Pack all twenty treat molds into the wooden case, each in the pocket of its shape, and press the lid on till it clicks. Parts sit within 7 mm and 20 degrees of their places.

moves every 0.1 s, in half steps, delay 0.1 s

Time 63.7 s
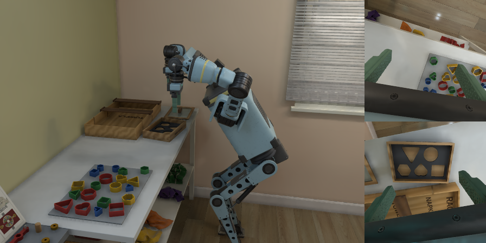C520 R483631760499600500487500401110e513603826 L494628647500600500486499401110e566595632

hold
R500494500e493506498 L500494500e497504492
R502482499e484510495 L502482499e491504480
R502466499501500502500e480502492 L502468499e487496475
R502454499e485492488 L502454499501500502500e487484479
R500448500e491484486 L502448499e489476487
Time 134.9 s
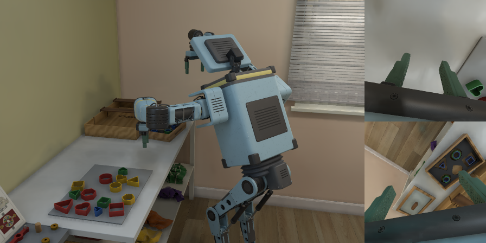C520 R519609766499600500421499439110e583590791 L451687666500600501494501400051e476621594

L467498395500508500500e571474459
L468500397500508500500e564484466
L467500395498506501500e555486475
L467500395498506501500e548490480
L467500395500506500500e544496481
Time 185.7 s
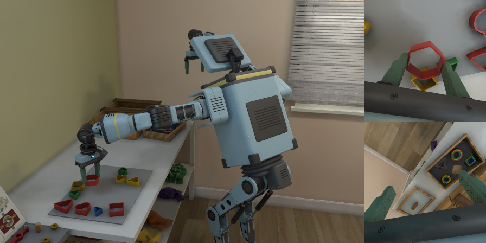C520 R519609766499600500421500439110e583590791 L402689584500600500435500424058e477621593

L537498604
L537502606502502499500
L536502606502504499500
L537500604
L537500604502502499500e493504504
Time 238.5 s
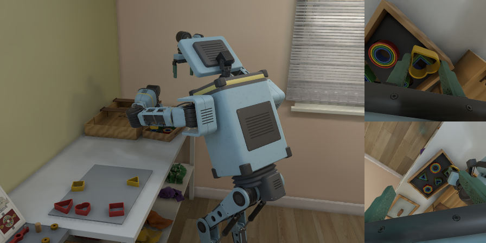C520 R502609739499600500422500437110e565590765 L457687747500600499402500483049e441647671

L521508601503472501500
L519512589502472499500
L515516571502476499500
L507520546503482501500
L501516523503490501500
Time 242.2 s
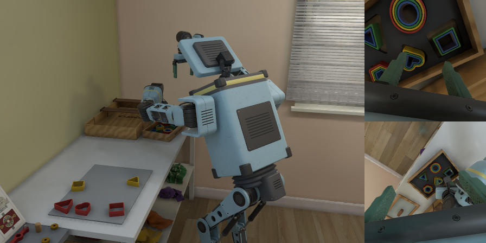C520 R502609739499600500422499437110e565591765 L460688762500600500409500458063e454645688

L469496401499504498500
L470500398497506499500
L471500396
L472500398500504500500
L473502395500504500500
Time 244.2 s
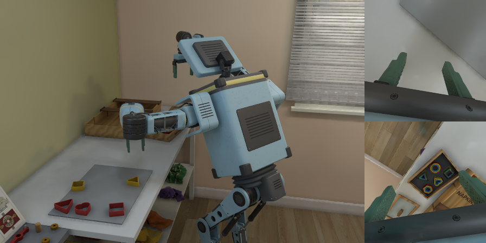C520 R502609739499600500422499437110e565591765 L441687647500600500403500474063e452624574

L500500394500504500500e598452433
L503500396500504500500e600456445
L502504394500504500500e600462454
L504510393498504501500e597470463
L504518404498504501500e580480475
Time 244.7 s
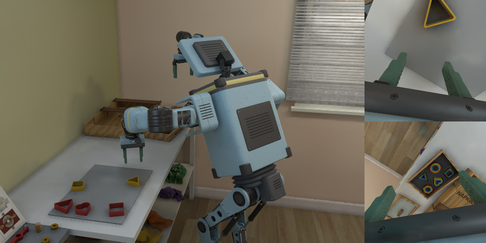C520 R502609739499600500422499437110e565590765 L442688618500600501403500478063e480611557

L504530418500506500500e557488487
L504534442e535496490
L502532468498502501500e511504496
L500524487498502501500
hold
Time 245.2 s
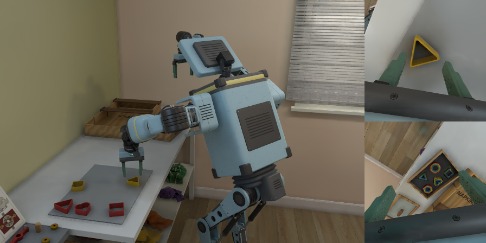C520 R502609739499600500422499437110e565590765 L444696602500600500402500481063e494609553

hold
hold
L500500500
L498506501
L499514503
L499520503
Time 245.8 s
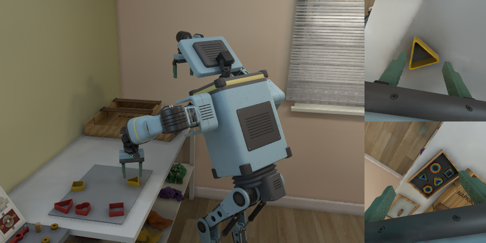C520 R502609739499600500422499437110e565591765 L443697602500600500402500481063e493609553

L498524501
L500522500
L500516500
L500512500
hold
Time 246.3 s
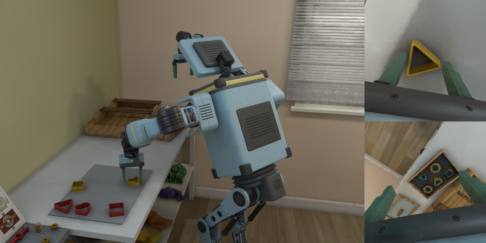C520 R502609739499600500422499437110e565591765 L443703602500600500402500481063e490610554

hold
hold
L500498500500500500486
hold
L500500500
hold
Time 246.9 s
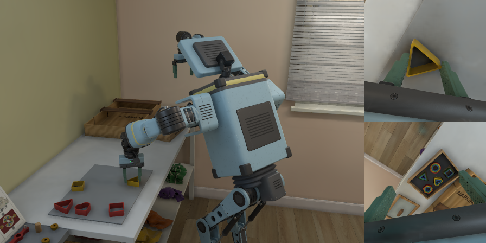C520 R502609739499600500422499437110e565591765 L443703602500600500402500481054e490610554

L500492500
L500478500
L499460504e516494497
L498442513500502500500e516494497
L498440537500504500500
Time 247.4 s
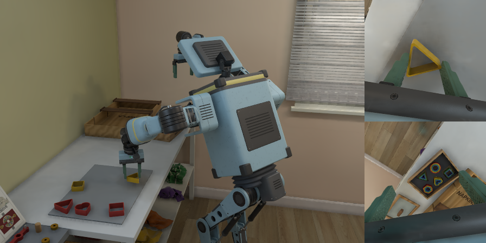C520 R502609739499600500422500437110e565590765 L443697603500600500402500482054e492609554

L498452568499508498500
L496472594499510498500
L496486607502510499500e408528533
L497496611502510499500e400540540
L497500611500508500500e393544553
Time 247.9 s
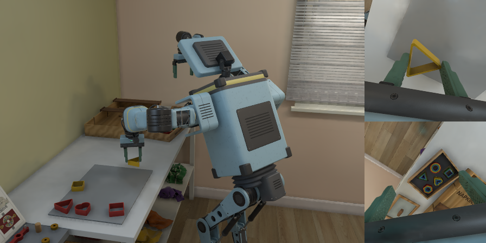C520 R502609739499600500422500437110e565590765 L442687625500600500401500489054e479611558

L500500612500508500500e393550565
L501500611502510499500e401560575
L503502611502510499500
L507502609501510502500
L512500610500510500500
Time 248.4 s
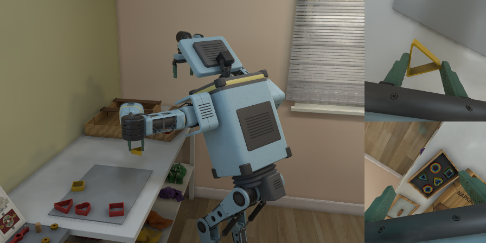C520 R502609739499600500422500437110e565590765 L442687655500600500400500498054e451626576

L512500610500510500500
L514500611500510500500
L518500610501510502500
L522500609503508501500
L527502607502510499500e482530618
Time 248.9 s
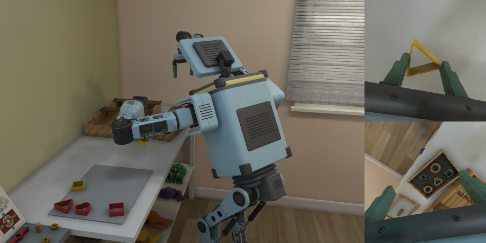C520 R502609739499600500422500437110e565590765 L445687686500600500400500508054e434643608

L529500606500510500500e491520617
L533500605500510500500
L534500602500510500500
L539502603500510500500e513498607
L543500602503508501500e518482604
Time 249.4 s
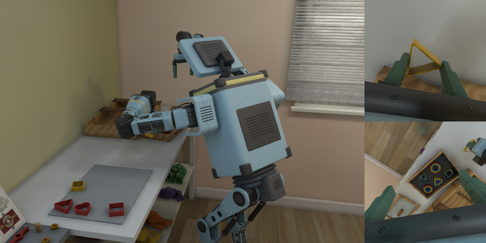C520 R502609739499600500422500437110e565590765 L454687715501600499401501517054e432650640

L544500601503508501500e527488601
L546500600502510499500e536494600
L548500598500510500500
L551500597501510502500
L553500596503510501500
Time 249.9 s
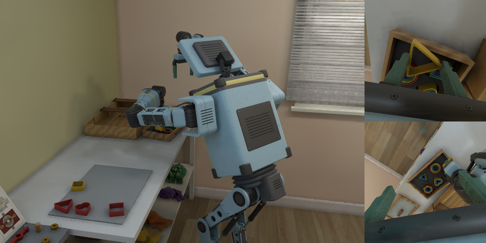C520 R502609739499600500422500437110e565591765 L466687743500600499403500525054e440647669

L555502595502510499500
L553504594502510499500
L551508590502510499500
L548512581503508501500
L538516563503508501500
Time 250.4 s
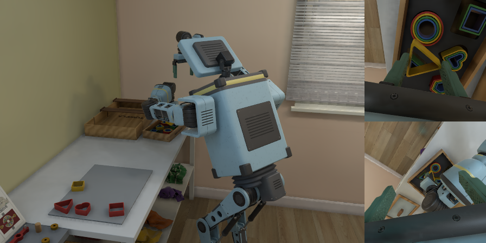C520 R502609739499600500422500437110e565590765 L480688769500600499406501534054e459644693

L524520540502506499500
L511516520
L502508506500502500500
hold
L500500500500500500500
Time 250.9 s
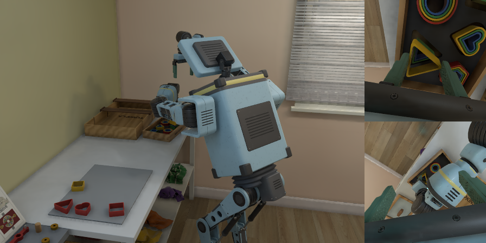C520 R502609739499600500422500437110e565590765 L485692776500600500407500538054e470644701

hold
L500504500
L500510500
L500514500
L500514500
L500512500
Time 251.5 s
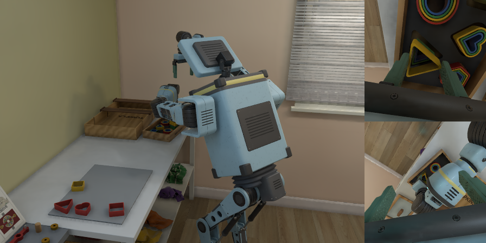C520 R502609739499600500422499437110e565591765 L485694776500600500407500538054e470645701

L500512500e498496501
L500514500
L500516500
L500522500
L500524500
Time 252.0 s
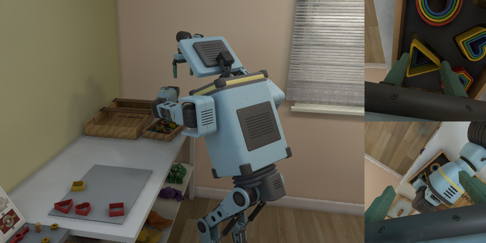C520 R502609739499600500422499437110e565591765 L485697776500600500407500538054e470646701

L500518500
L500508500
hold
hold
L500500500500500500510
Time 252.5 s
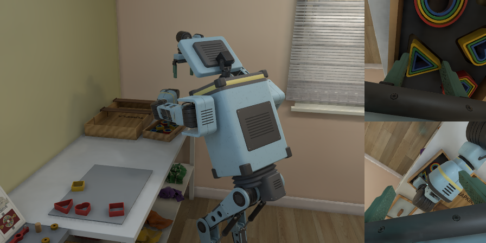C520 R502609739499600500422499437110e565591765 L485701776500600500407500538054e470648701

L500500500500500500507
hold
hold
L500492500
L500478500
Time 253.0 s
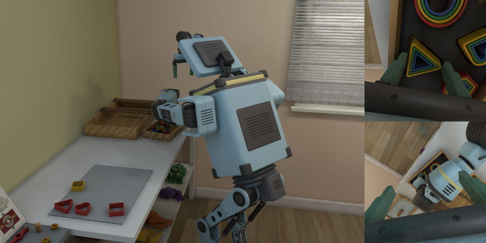C520 R502609739499600500422499437110e565591765 L485701776500600500407500538061e470648701

L499462496
L494448489500498500500
L482448470500496500500
L464460443500494500500
L452476421499494498500
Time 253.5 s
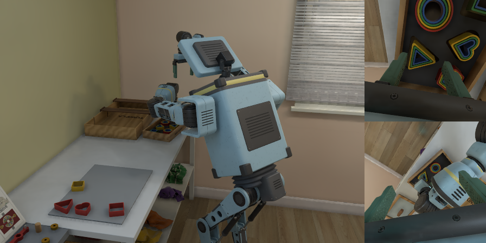C520 R502609739499600500422499437110e565591765 L482689772500600500407499536061e466644699

L446488408497494499500
L447496406498492501500e427508419
L447500406498492501500e433508413
L447502406499494498500e441508412
L445502406499494498500
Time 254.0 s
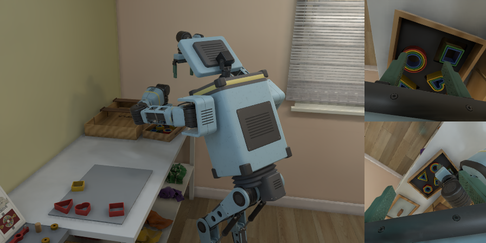C520 R502609739499600500422499437110e565590765 L468687747500600500404499530061e446646678

L445500406497492499500
L445500406497492499500
L446500408500494500500
L445500406500494500500
L447500406498492501500
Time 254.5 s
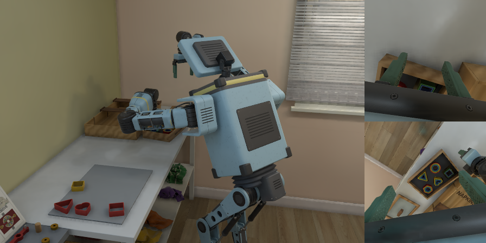C520 R502609739499600500422499437110e565590765 L454687721500600501403500523061e434647651

L448502408497492499500e487486397
L446500408499494498500e492480395
L446500408500494500500e500482394
L446500408498492501500e507482396
L446500408498492501500e514476403
